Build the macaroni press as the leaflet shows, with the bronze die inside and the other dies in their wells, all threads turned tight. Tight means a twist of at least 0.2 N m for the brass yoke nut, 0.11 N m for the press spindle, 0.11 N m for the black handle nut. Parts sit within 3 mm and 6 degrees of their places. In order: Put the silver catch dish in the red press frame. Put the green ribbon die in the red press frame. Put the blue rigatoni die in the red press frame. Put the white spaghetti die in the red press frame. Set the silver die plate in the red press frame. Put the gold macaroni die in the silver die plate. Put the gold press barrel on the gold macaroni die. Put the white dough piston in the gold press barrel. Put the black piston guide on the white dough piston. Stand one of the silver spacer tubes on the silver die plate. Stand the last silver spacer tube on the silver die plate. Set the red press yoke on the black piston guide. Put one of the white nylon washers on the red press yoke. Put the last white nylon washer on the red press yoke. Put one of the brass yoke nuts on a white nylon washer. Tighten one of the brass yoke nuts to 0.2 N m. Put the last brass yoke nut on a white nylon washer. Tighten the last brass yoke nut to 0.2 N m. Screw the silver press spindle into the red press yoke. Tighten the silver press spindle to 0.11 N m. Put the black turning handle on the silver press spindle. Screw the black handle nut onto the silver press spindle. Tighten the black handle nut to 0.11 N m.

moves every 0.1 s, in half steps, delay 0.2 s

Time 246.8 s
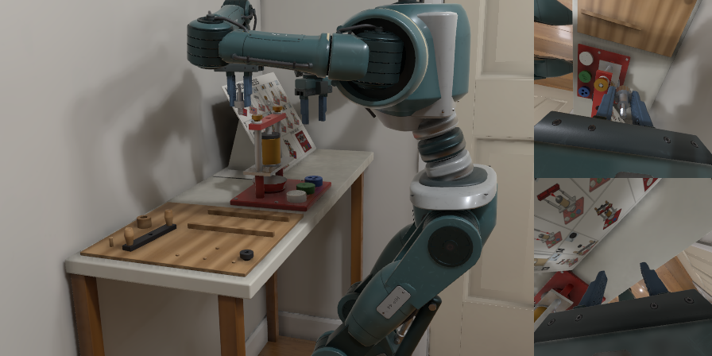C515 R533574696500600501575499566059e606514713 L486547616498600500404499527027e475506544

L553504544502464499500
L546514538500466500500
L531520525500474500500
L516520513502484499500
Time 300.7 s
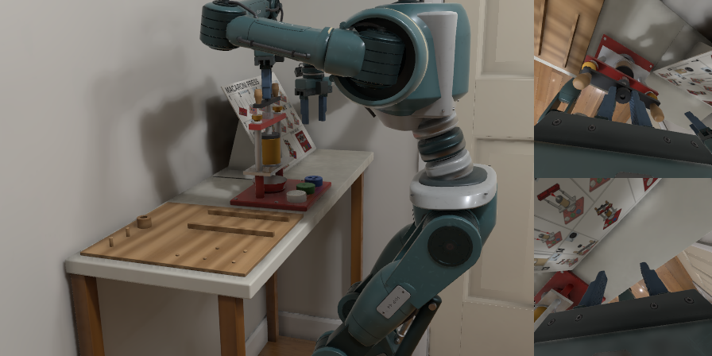C515 R533574696500600501575499566059e606515713 L499546628499600500527500596025e480500556

L500502500500604500500
L500502500500608500500
L500502500500608500500
L500502500500600500500
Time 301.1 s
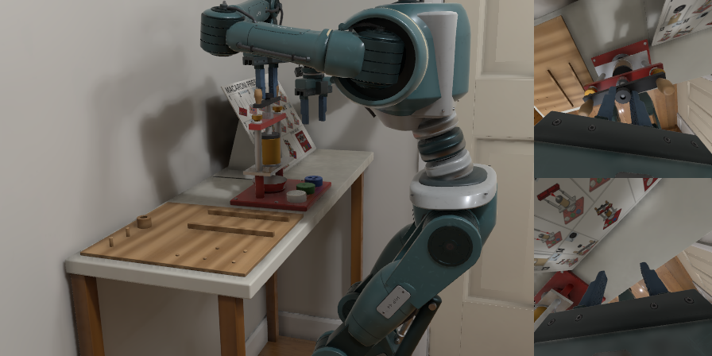C515 R533574696500600501575499566059e606515713 L499546628499600500589501547025e479503556

L500502500501562502500
L500502500501520502500
hold
hold
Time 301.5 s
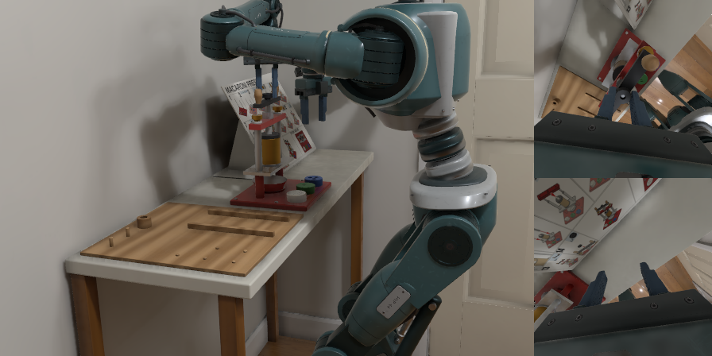C515 R533574696500600501575499566059e606515713 L499546628499600500600501500025e479504557

L500502500500454500510
L500502500500408500500
L500502500500394500500
L498500501500392500500
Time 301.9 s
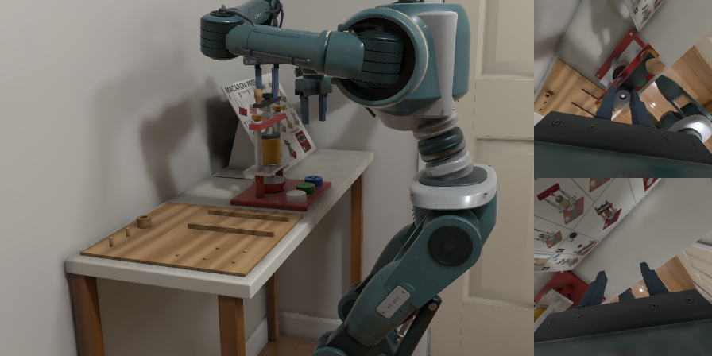C515 R533574696500600501575499566059e606515713 L499546628499600500594501533035e479504557

L498500501500394500500e502480495
L500498500500394500500
L500498500500392500500
L500500500501394497500
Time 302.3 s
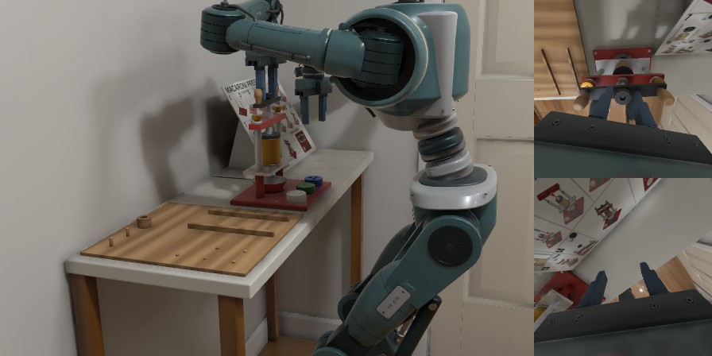C515 R533574696500600501575499566059e606515713 L499546628498600500540501592035e480500556

L500500500502394499500
L500500500500394500500
L502500499500392500500
L500500500500394500500
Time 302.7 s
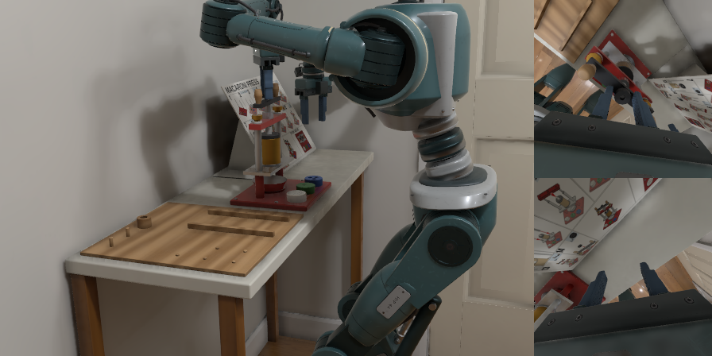C515 R533574696500600501575499566059e606515713 L499546628499600500461500592035e480497556

L500500500500394500500
L500500500500392500500
L500500500500392500500
L500500500500394500500
